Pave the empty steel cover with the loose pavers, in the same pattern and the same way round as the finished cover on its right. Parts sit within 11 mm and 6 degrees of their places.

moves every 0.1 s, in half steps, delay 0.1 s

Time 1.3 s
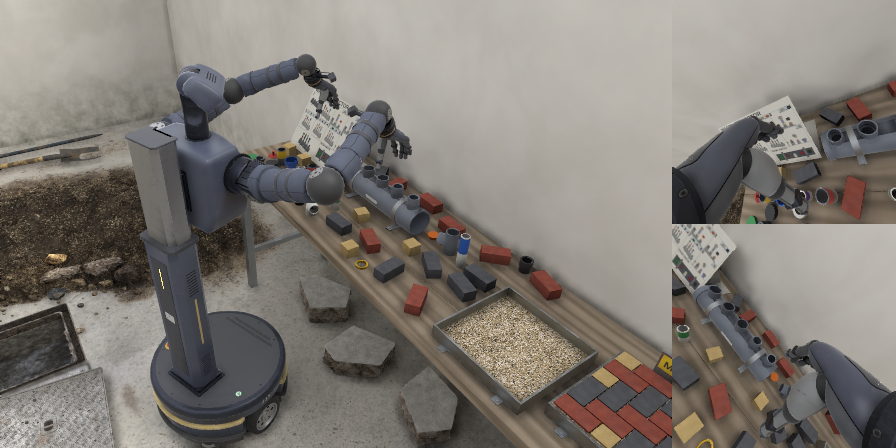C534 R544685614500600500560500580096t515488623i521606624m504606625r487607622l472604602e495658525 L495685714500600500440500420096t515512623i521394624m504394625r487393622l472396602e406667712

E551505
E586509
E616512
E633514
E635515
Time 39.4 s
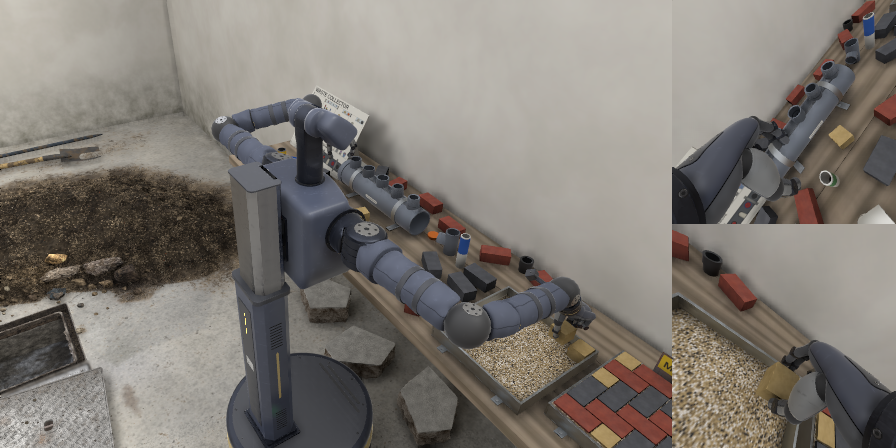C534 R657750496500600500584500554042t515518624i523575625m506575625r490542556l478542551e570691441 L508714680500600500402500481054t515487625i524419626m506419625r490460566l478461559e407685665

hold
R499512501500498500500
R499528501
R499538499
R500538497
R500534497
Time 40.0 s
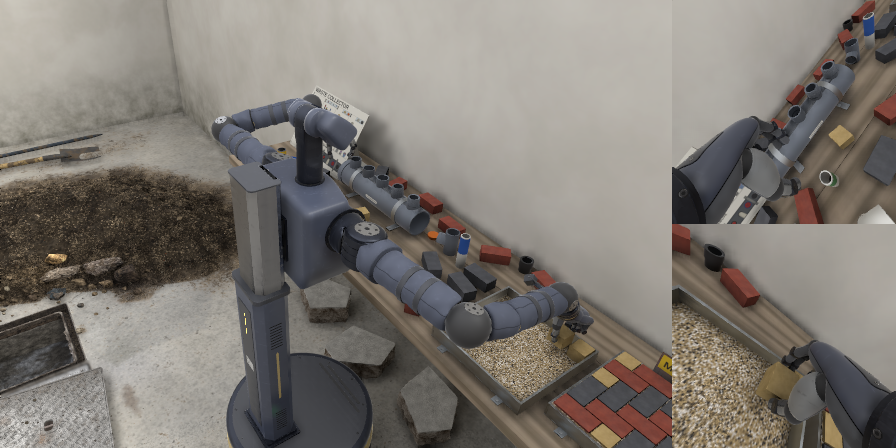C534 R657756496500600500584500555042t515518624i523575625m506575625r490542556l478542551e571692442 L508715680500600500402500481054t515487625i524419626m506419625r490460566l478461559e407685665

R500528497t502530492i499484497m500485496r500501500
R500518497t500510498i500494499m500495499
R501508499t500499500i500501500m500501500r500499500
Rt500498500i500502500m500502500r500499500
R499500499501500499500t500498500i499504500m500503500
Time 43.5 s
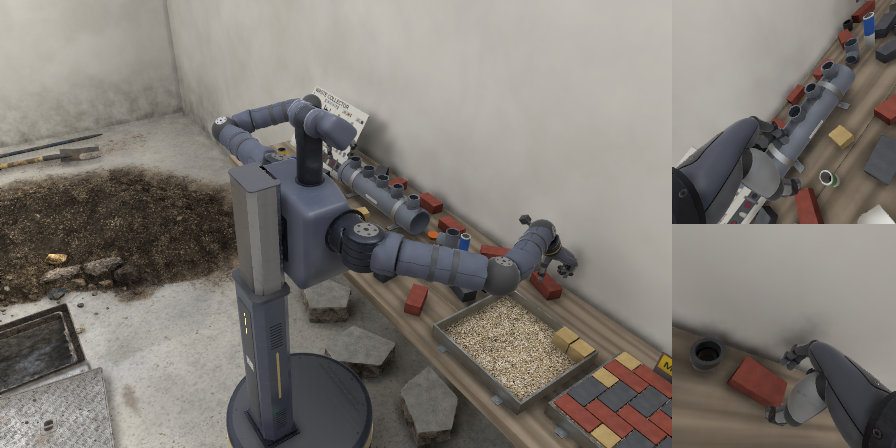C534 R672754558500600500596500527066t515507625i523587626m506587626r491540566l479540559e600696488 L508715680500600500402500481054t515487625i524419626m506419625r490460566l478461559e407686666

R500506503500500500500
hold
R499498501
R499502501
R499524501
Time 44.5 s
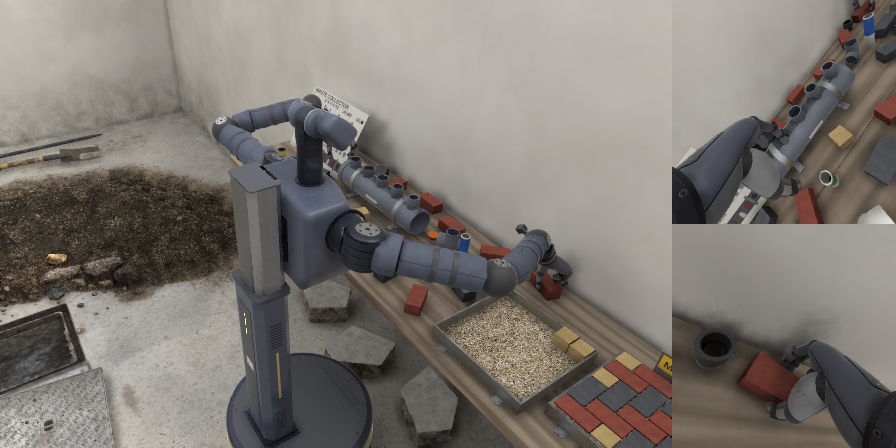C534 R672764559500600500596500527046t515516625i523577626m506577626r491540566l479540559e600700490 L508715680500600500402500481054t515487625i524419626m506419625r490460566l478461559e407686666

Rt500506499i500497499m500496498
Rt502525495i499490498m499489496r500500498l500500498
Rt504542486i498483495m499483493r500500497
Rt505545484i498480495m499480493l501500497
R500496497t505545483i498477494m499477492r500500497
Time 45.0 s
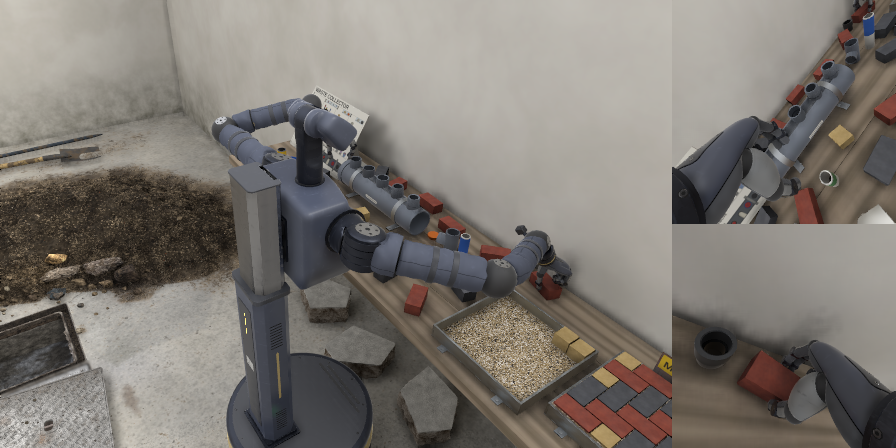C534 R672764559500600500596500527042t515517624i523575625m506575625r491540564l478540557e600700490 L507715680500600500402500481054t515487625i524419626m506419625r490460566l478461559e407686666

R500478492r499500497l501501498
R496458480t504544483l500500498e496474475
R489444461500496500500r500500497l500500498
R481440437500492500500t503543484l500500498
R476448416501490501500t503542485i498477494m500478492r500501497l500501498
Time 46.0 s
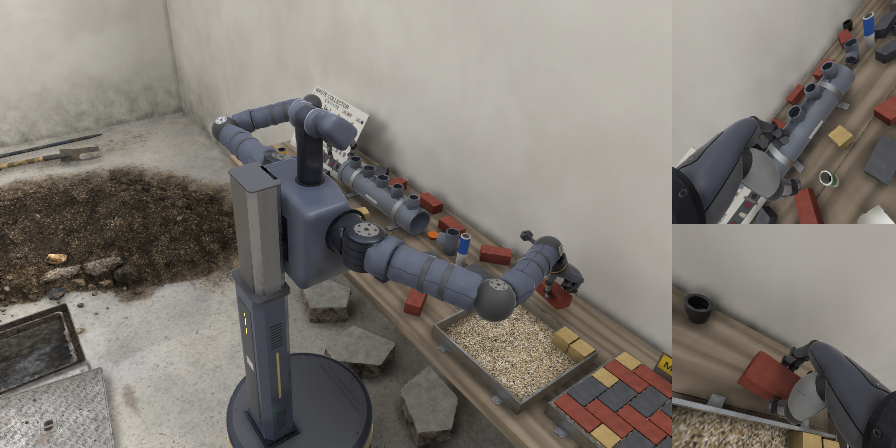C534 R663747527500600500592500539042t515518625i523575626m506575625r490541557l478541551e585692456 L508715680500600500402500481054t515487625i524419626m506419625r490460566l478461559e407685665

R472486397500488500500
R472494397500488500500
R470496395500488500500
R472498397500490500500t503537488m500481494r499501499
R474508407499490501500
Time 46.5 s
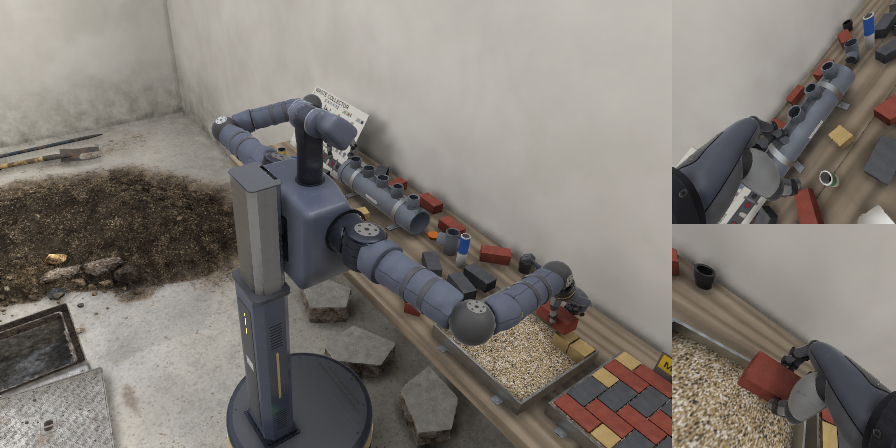C534 R656745499501600500587499549042t515518625i524575626m506575625r490542556l478542551e568691440 L508714680500600500402500481054t515487625i524419626m506419625r490460566l478461559e407685665

R477518420499490501500t503536488i498481495
R484524443500492500500
R490524464t503536489
R493512483
R497502495t503537488
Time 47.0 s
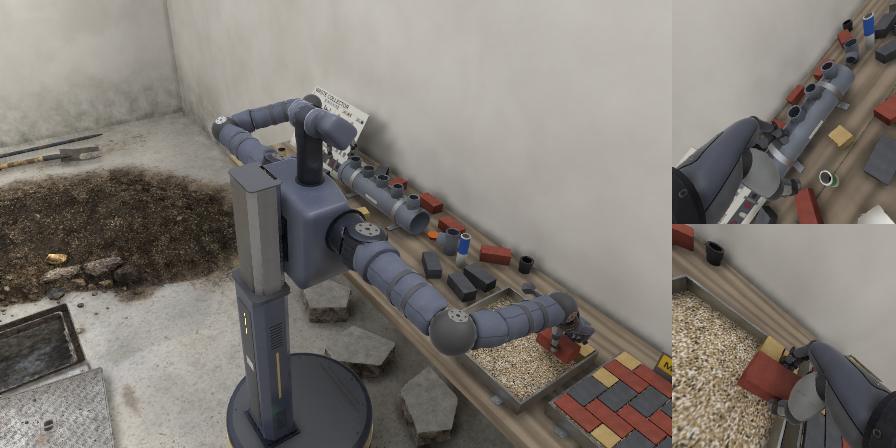C534 R651751483501600500584500554042t515517624i524575625m507575625r489543556l478542551e561690435 L508714680500600500402500481054t515487625i524419626m506419625r490460566l478461559e407685665

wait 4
R499496501
hold
hold
hold
R499510501
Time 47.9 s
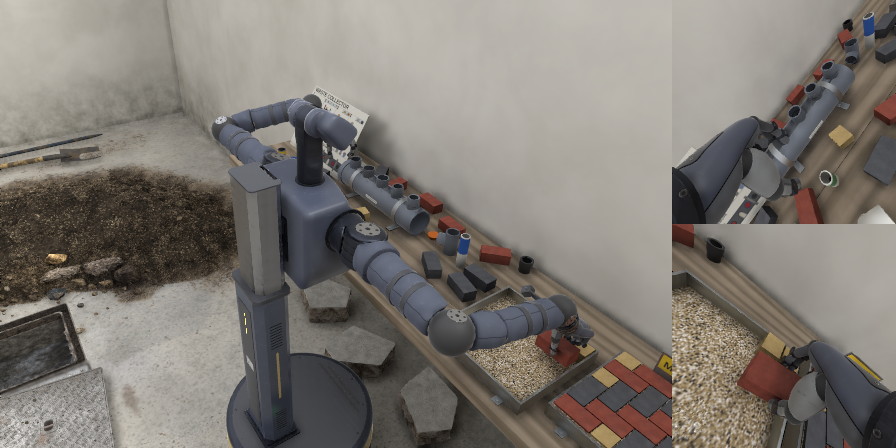C534 R651751483501600500584500554042t515517624i524575625m507575625r489543556l478542551e561690435 L508714680500600500402500481054t515487625i524419626m506419625r490460566l478461559e407685665

R499524501501502501500t504538487i498480495m499480493
R499528499
R500524497
R500524497
R500524497t503529493i498485497m499485496
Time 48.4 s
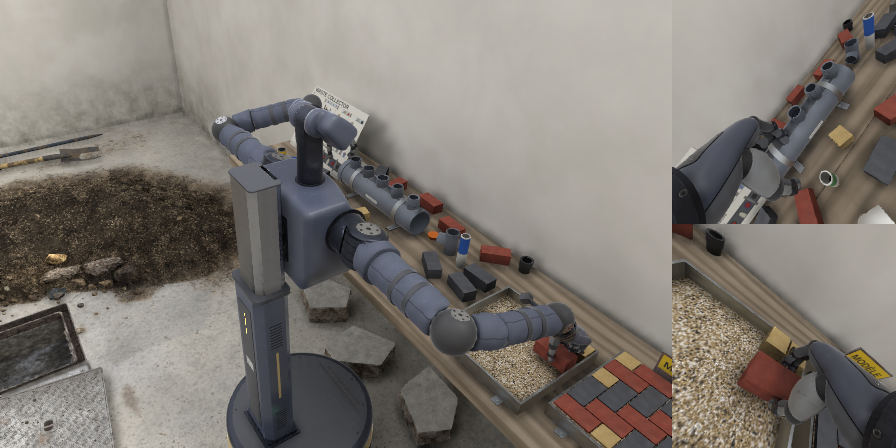C534 R651759482500600500585500553042t515517624i524575625m507575625r489543556l478542551e562690436 L508714680500600500402500481054t515487625i524419626m506419625r490460566l478461559e407685665

R501518499t501510499i499495499m500495499
R501508499t500499500i500501500m500501500
Rt500498500i500502500m500502500
R497498500500500497500t500498500i500503500m500503500
R494492500506500487500t500497500i500504500m500504500
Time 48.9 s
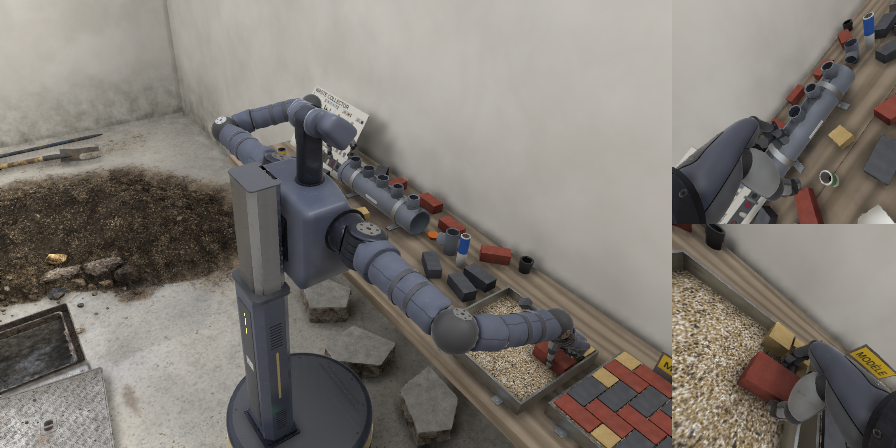C534 R651761482501600500585499553048t515514625i524577626m507577626r489543556l478542551e562690436 L508715680500600500402500481054t515487625i524419626m506419625r490460566l478461559e407685665

R493486502516498477500t500495500i500506500m500506500r500499502l500499501e462500479 Le499500501
R490484502520498469500t500497500i500503500m500503500r500498506l501498505
R493484505520498469500t500499500m499501500r500499505l500498504
R505492510513498482500t500501500r500499503l501498506
R518498516t500502500r500500502
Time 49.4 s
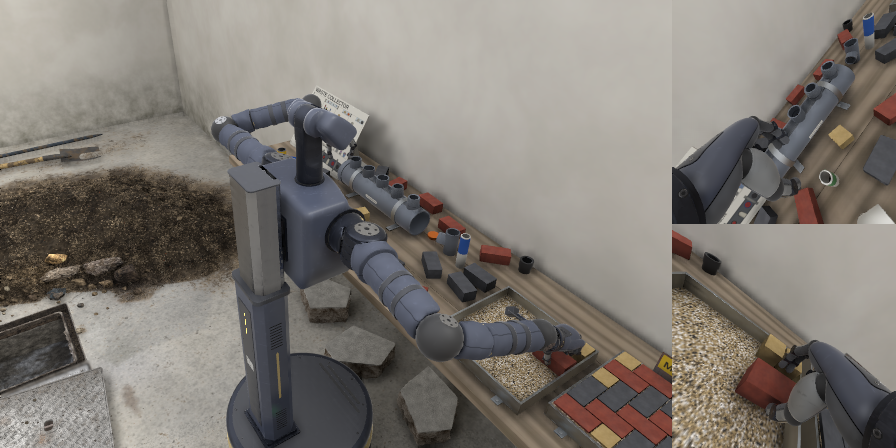C534 R651757484523596515581472552057t515510625i524581626m506582626r490541561l478540556e554690432 L507714680500600500402500481054t515487625i524419626m506419625r490460566l478461559e407685665

R525500520500500500500l501500504
R526500518t500505500r500500502
R523500516r500500502
R519500512t500505500r500500502
Rt501505500r500500502
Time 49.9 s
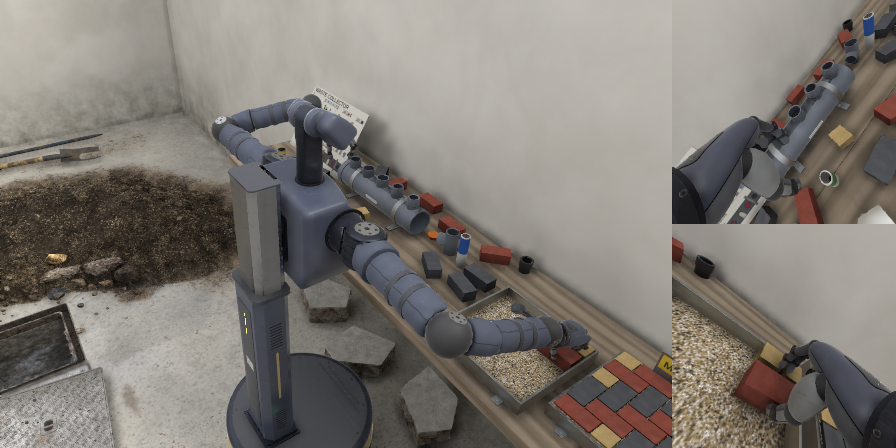C534 R657757488523596515581473552056t515510625i524581626m506581626r490541564l479539560e560691435 L507714680500600500402500481054t515487625i524419626m506419625r490460566l478461559e407685665

R503500503t501505499
R501500501t501505499
Rt500505499
hold
hold
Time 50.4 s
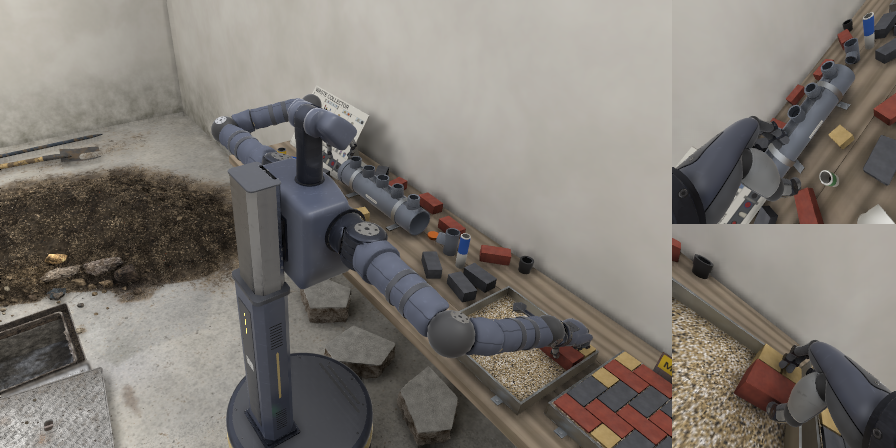C534 R658757488523596515581472552054t515512624i524581626m506582626r490541565l479539560e561691435 L507714680500600500402500481054t515487625i524419626m506419625r490460566l478461559e407685665

R499476499t500499500i500505500m500505499
R493456502t500497500i500506500m500507499
R483456525499500501500t500495501m500505500
R473468554496500504500t500495500
R465482581496500507500t500497500
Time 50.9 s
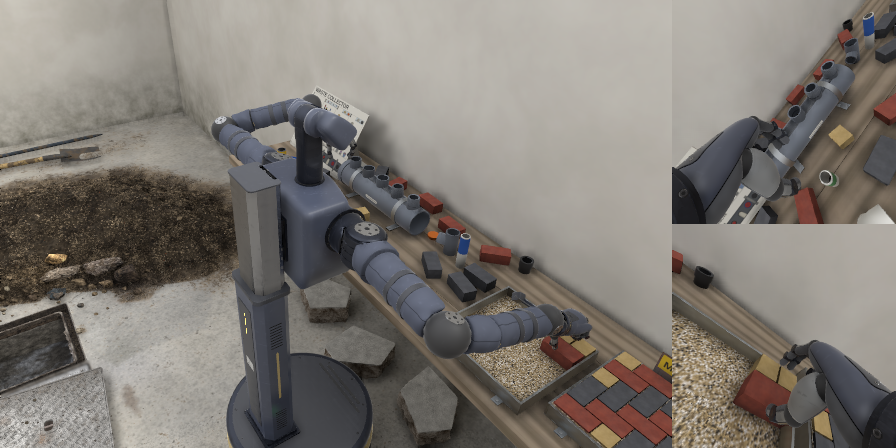C534 R654749494522597514581474553065t515508624i524587626m506588625r490541565l479539560e559690434 L507714680500600500402500481054t515487625i524419626m506419625r490460566l478461559e407685665

R461494594495498509500
R458500597495498509500
R457502599495500509500
R457502599495500509500
R457502599495500509500
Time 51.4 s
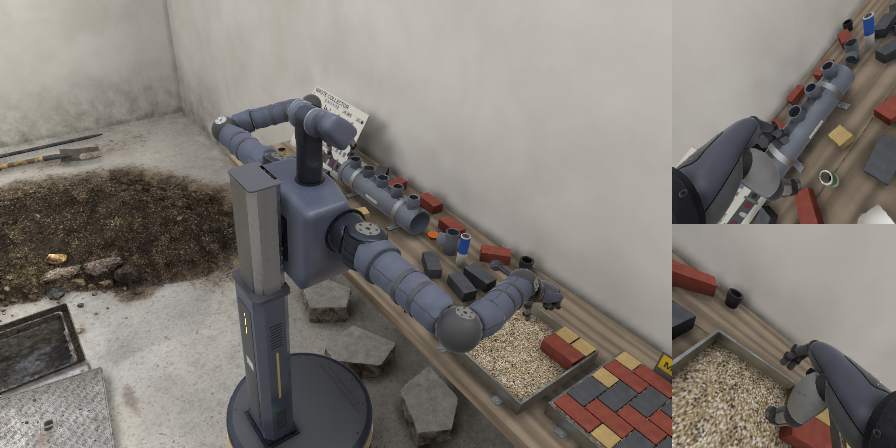C534 R643749520514599509582483554066t515507624i524587626m506588625r490541565l479539560e568691439 L507714680500600500402500481054t515487625i524419626m506419625r490460566l478461559e407685665

R457502599496500507500
R457500599496498507500e559504551
R457500599495498509500e563504562
R459500600495498509500e563502567
R457504601495498509500
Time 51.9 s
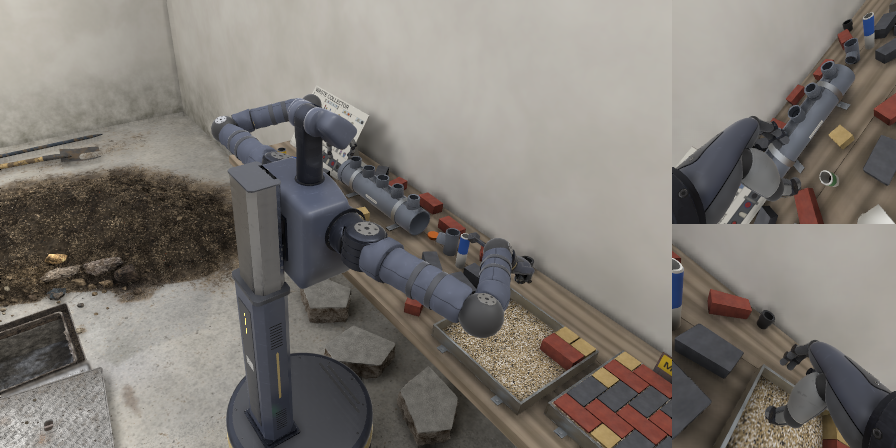C534 R631749546507600505583492556066t515507624i524587626m506588625r490541565l479539560e583692454 L507715680500600500402500481054t515487625i524419626m506419625r490460566l478461559e407685665

R457504599493500507500
R461512588495500506500
R467520575497500506500
R477526552497500506500
R486528530e515508535
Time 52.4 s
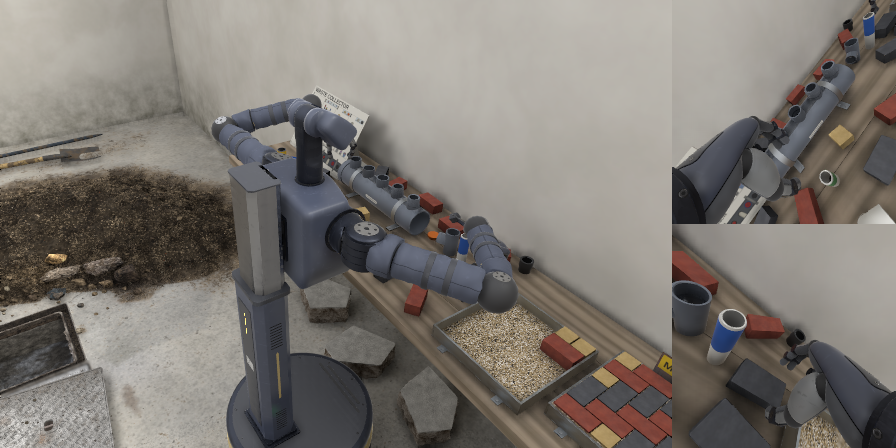C534 R621753568501600500583499556066t515507624i524587626m506588625r490541565l479539560e595695473 L508715680500600500402500481054t515487625i524419626m506419625r490460566l478461559e407685665

R494520513e507502517
hold
hold
R499498501500498500500
hold
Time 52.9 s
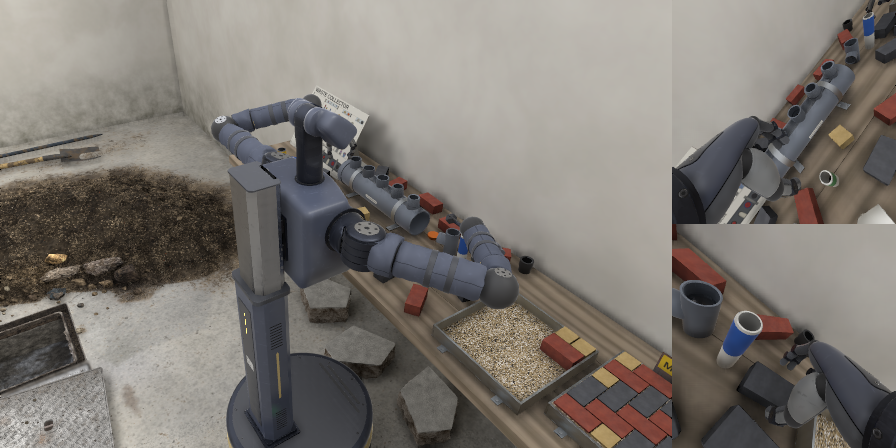C534 R620756570500600500583500556066t515507624i524587626m506588625r490541565l479539560e596695475 L508715680500600500402500481054t515487625i524419626m506419625r490460566l478461559e407685665

hold
hold
hold
R501500499
R501500496
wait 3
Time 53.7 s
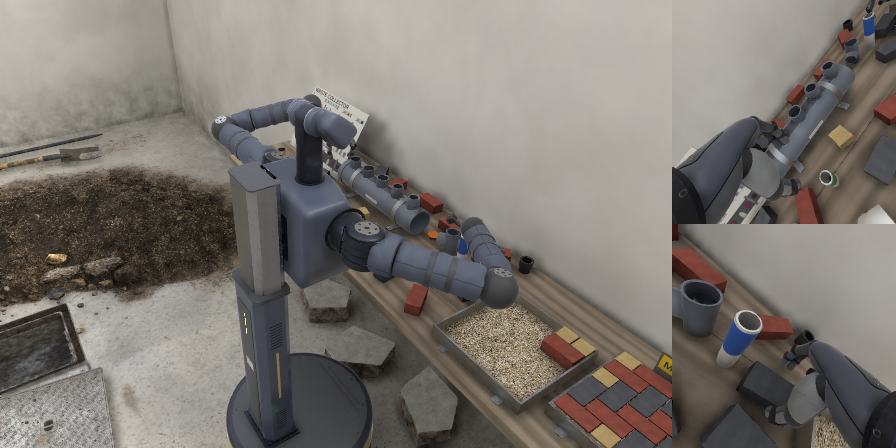C534 R621756569500600500582500557066t515507624i524587626m506588625r490541565l479539560e596695475 L508714680500600500402500481054t515487625i524419626m506419625r490460566l478461559e407685665

R500526500500502500500
R501548499t500505500i500497500m500496500
R501544499t500513500i500489500m500488500
R503528500i500489500m500488500
R500512500t500511500i500488500m500488500
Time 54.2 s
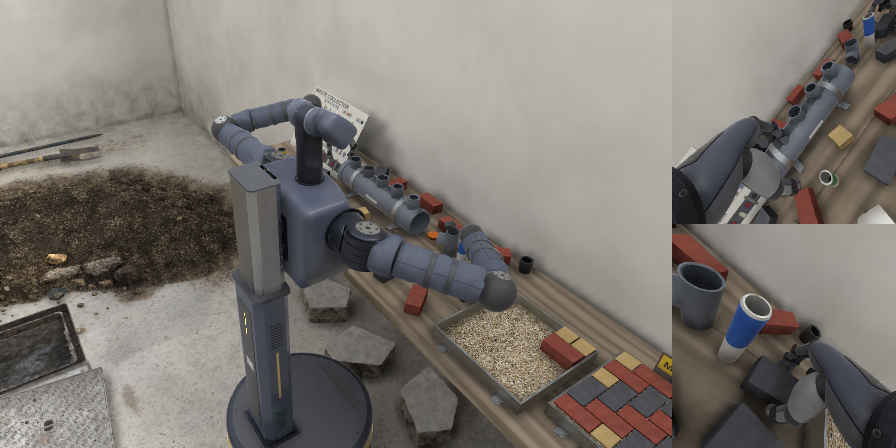C534 R621763569500600500583500556051t515515624i524580626m506580626r490541565l479539560e596699476 L508715680500600500402500481054t515487625i524419626m506419625r490460566l478461559e407685665

Rt500502500i500499500m500499500
Rt501518496i499493498m500493497r500500499l500500498
R500502500t503535490i498485496m500485494r500500497
Rt504543485i498480495m499480493l501500497
Rm499480493r500500497
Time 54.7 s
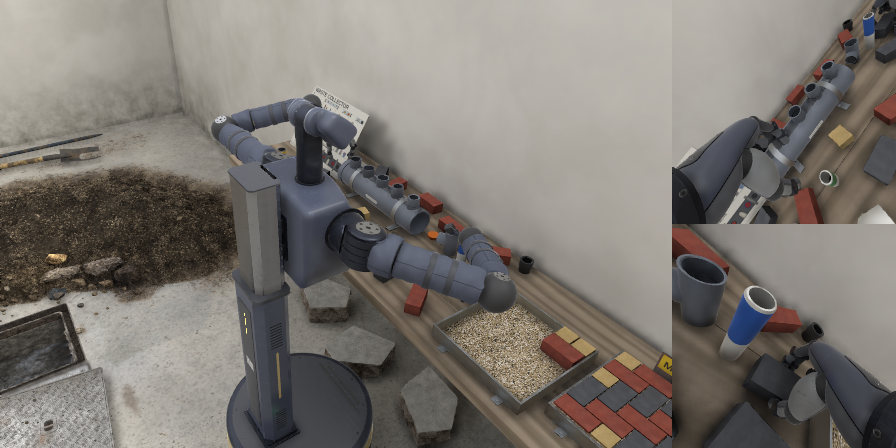C534 R621764569500600500583500556042t515518624i523576625m506576625r490541563l479540558e596699476 L507714680500600500402500481054t515487625i524419626m506419625r490460566l478461559e407685665

R501496501t505544483i498477494m499477492r500500497l501501498
R503478494500496500500l500500498
R504454487500494500500r500500497l500500498
R506430473501488499500
R508420459501480499500r500501497l500501498
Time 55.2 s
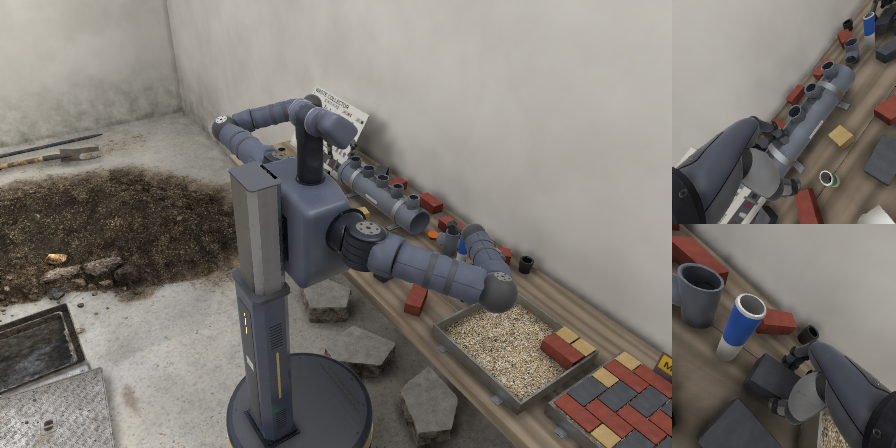C534 R622756566500600500580500560042t515519624i523576625m506575625r490540559l479540554e594696472 L508715680500600500402500481054t515487625i524419626m506419625r490460566l478461559e407685665

R512436441500472500500
R516462428500466500500
R519482423500462500500t504543483r500501498l500501498
R519490423500462500500
R516494423500462500500
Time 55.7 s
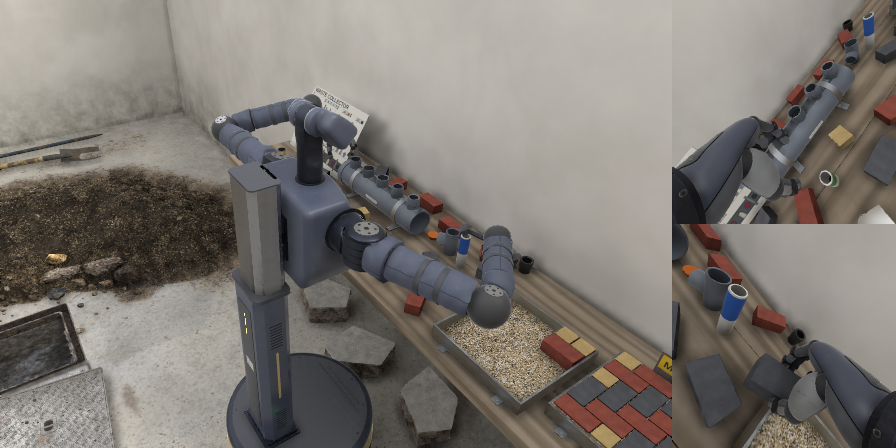C534 R626747548500600500558500582042t515519624i523576625m506575625r490542556l478542551e583691453 L508714680500600500402500481054t515487625i524419626m506419625r490460566l478461559e407685665

R516494423500462500500
R517494424500462500500
R517494424499462501500t503542484m500478493r500501500
R516496423499462501500 L500500500
R516496423500462500500
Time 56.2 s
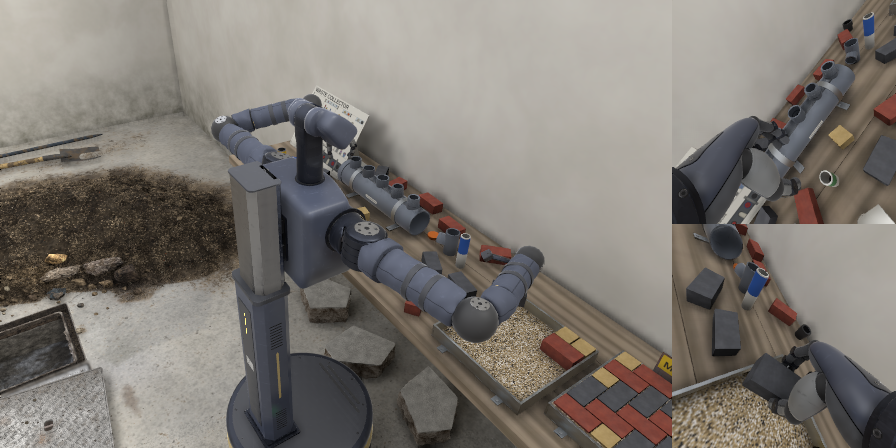C534 R630746527500600500526500596042t515519624i523575625m507576625r490543556l478542551e574691444 L508714680500600500402500481054t515487625i524419626m506419625r490460566l478461559e407685665

R516494423500462500500i499478495m499478492
R516494426500460500500t504541485
R516494426500460500500
R516494426499462499500
R516496423499462499500t504539486i497480495m499479493
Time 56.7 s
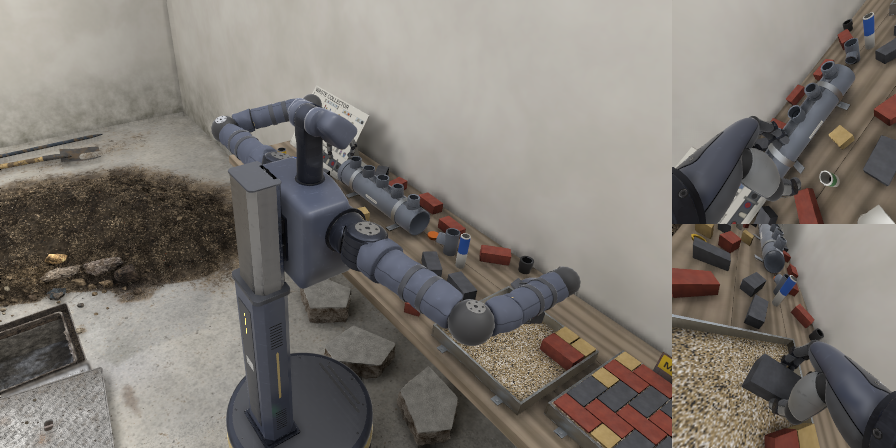C534 R635745506500600500491500600042t514519624i525575625m507576625r490543556l478542551e573691443 L508715680500600500402500481054t515487625i524419626m506419625r490460566l478461559e407685665

R516496423500462500500
R517496424500462500500t504538487
R517498427497462500500
R513504431497466500500
R514510440499470499500e524498524 Le501500499
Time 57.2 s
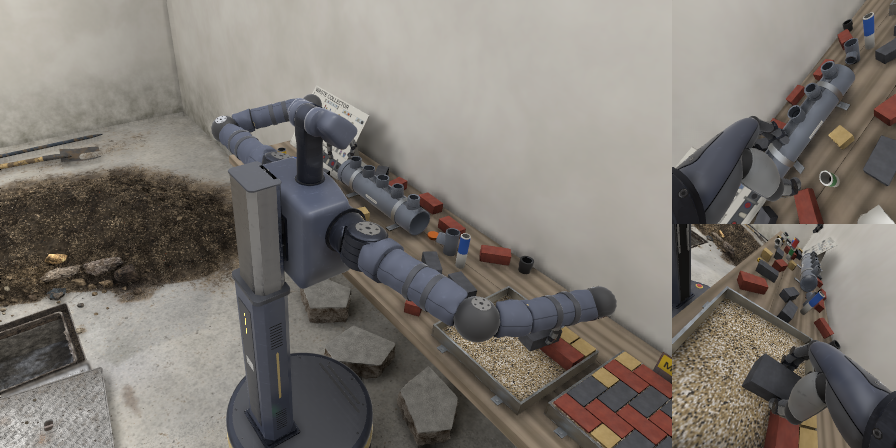C534 R639746486500600500458500591042t514518624i524575625m507576625r490543556l478542551e578692448 L508715680500600500402500481054t515487625i524419626m506419625r490460566l478461559e407685665

R510514453499476499500
R508514467497482500500 L497500500
R502510483499490501500
L499500501
R499498499t505538487 L500500500
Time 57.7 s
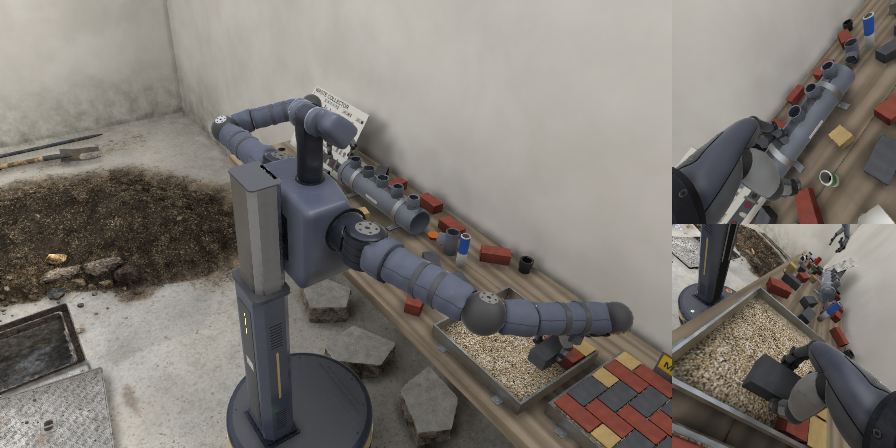C534 R641749478500600501446499584042t514518624i524575625m507576625r490543556l478542551e581692451 L508715680500600500402500481054t515487625i524419626m506419625r490460566l478461559e407685665

hold
hold
R497502503499502499500
R496512504
R497532503500502500500
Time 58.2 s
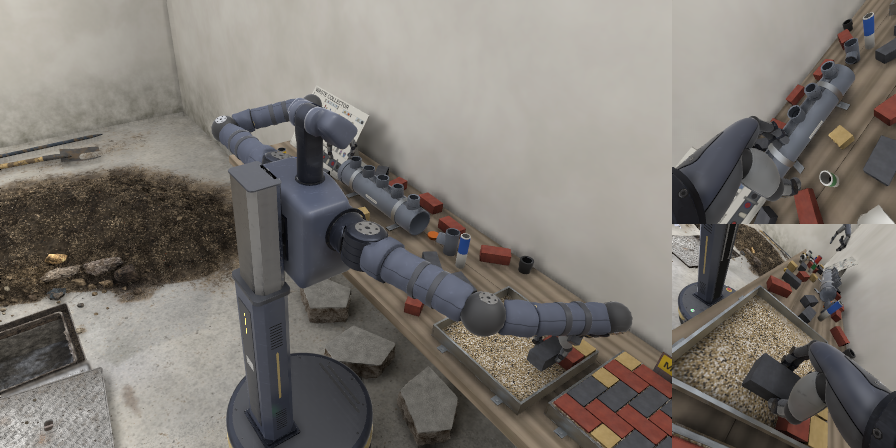C534 R641751478500600500447500585042t516518624i524575625m507575625r490543556l478542551e581692451 L508715680500600500402500481054t515487625i524419626m506419625r490460566l478461559e407685665

R500548503
R501546501
R501534501t503530492i499485497m499485495
R501518501t501510499i500495500m499495499
R499506501t500499500i500501500m500501500
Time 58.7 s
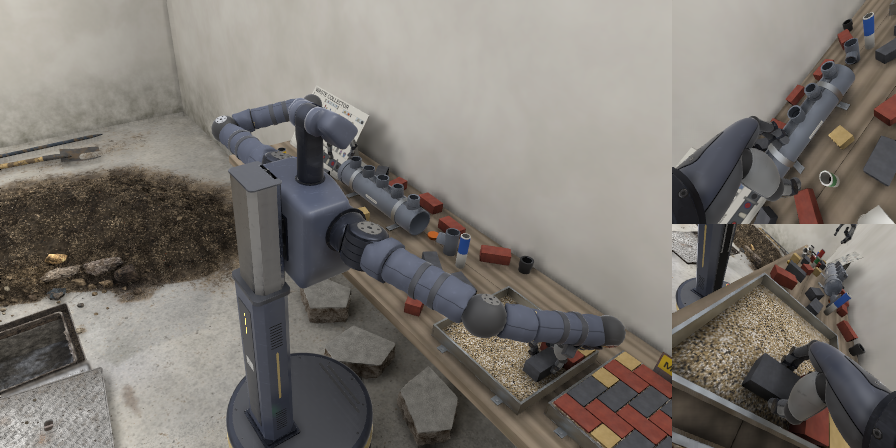C534 R641761479500600500447500585043t516518625i524576626m507576625r490543556l478542551e582695453 L508715680500600500402500481054t515487625i524419626m506419625r490460566l478461559e407685665

Rt500498500i500502500m500502500
R500500500497500500500t500498500i500503500m500503500
R500494500485498492500t500497500i500504500m500504500
R499486501475498483500t500494500i500506500m500506500r500498503l500500502
R497480503471498479500t499496500i500504500m500503500r500498507l500499503
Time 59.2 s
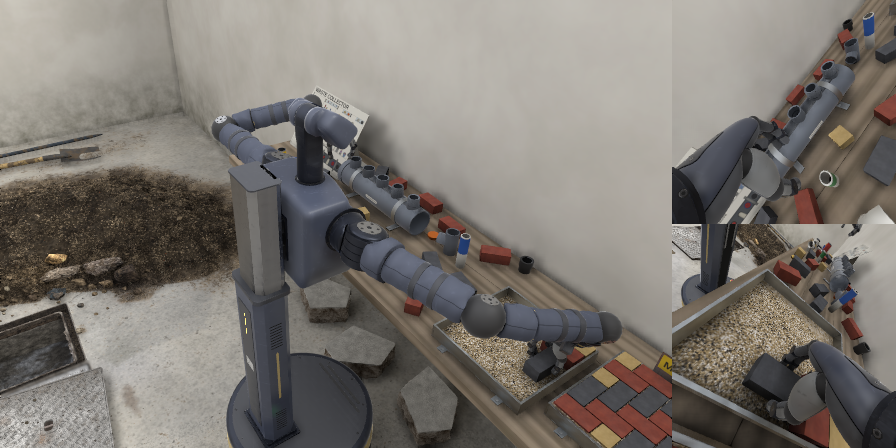C534 R641760479506599490447512584053t516513625i524581626m507581626r490542557l478542552e580693450 L508715680500600500402500481054t515487625i524419626m506419625r490460566l478461559e407685665

R499480499471498482500t499499500i499500500r500500505l501497504
R508488488482498490500m500499500r500500502l501498505
R514498478i500498500r500500502l500500503
R517502475499500499500t500501500m499498500l500500503
R513500479
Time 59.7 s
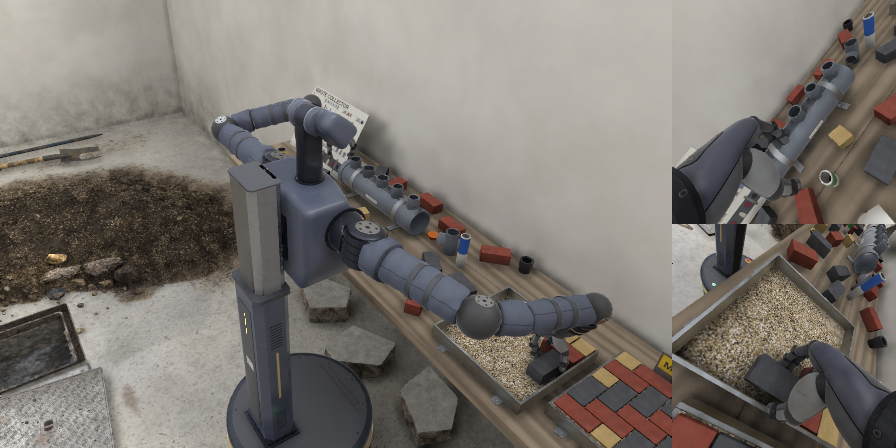C534 R644757475515596477448528581056t515511625i524583626m507583626r490541563l478540557e578692449 L508715680500600500402500481054t515487625i524419626m506419625r490460566l478461559e407685665

R506500487i500497500r500500502
Rm500498499l501500501
Rm500498499r500500502
Ri500498499m500498499r500499501
Rr500499501
Rm500499500
hold
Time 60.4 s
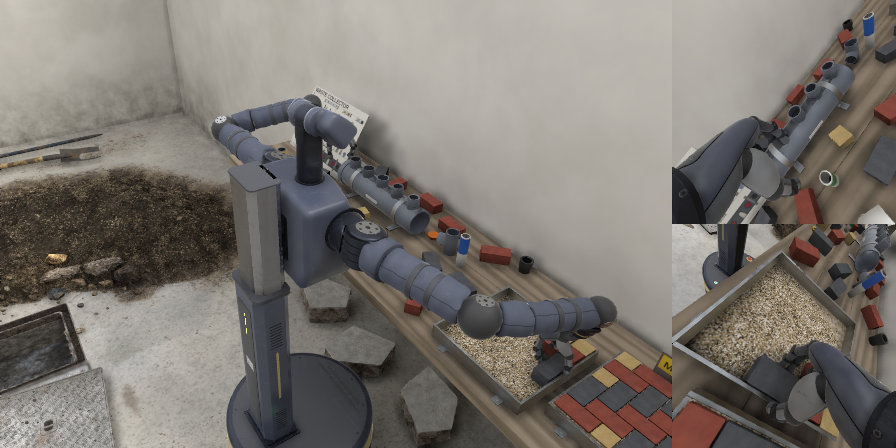C534 R644757473515596477448528580054t515512625i524580625m506581625r490540566l479539559e579692449 L508715680500600500402500481054t515487625i524419626m506419625r490460566l478461559e407685665

R500500503
hold
Ri500500501m500500501
R501500501i500501501 L499500501
Rm500501500
R499486501t500494500i500507500m500507500
R497464503
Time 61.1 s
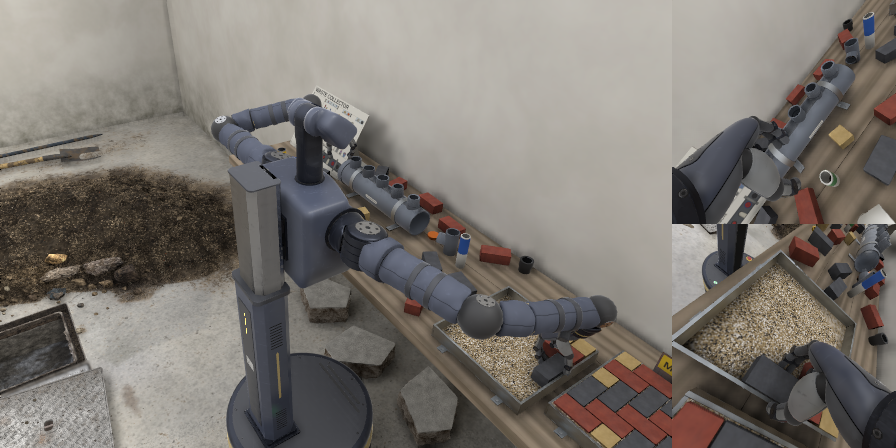C534 R645757474515596477448528580054t515512625i524581626m506581625r490540566l479539559e579692449 L507715680500600500402500481054t515487625i524419626m506419625r490460566l478461559e407685665

R488456519m500505500
R471466544501502501500
R458480565503502503500
R449492581503502503500
R442498588503504503500
